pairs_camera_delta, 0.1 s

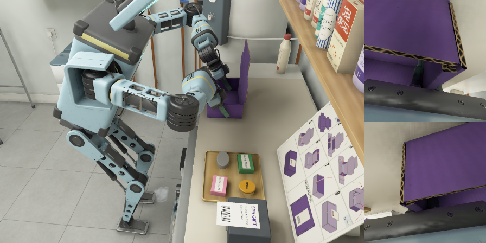R 194 -36 1258, 56 69 46, 12 -61 78, 10. L 233 -172 1434, 55 69 47, 11 -62 78, 9. Base. Camera 1631, -3 -79 -61

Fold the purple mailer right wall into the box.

R: position x=+1 y=+3 z=-1 rotation rx=-0.2 ry=+0.7 rz=+0.7 grip=-2 | L: position x=-1 y=+2 z=+0 rotation rx=+0.0 ry=+2.6 rz=+0.1 grip=-4 | base forward=+0 left=+0 turn_left=+0.0
